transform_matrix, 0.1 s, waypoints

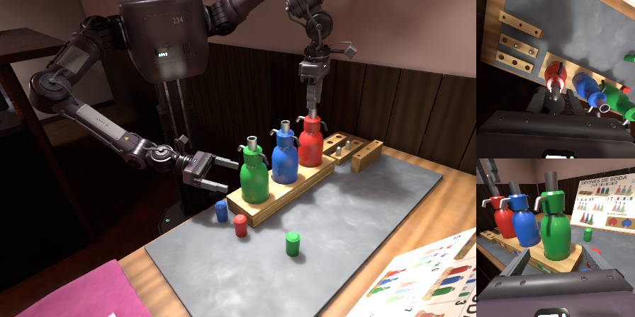R 580 -1 121, 63 75 -21, 77 -64 0, 104. L 565 299 275, 0 0 -100, 55 -84 0, 42. Base. Camera 1194 -212 585, -79 31 -53, 42 91 -8
right matrix: 0.132 0.767 0.628 0.580 0.160 -0.642 0.750 -0.001 0.978 0.002 -0.207 0.121; gripper: 0.104
left matrix: 0.838 0.546 -0.005 0.565 0.546 -0.838 -0.001 0.299 -0.005 -0.002 -1.000 0.275; gripper: 0.042
base: 0.000 0.000 0.000

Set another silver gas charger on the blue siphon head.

right matrix: 0.132 0.767 0.628 0.581 0.159 -0.642 0.750 -0.001 0.978 0.001 -0.207 0.122
left matrix: 0.842 0.539 0.000 0.565 0.539 -0.842 0.003 0.300 0.002 -0.002 -1.000 0.275
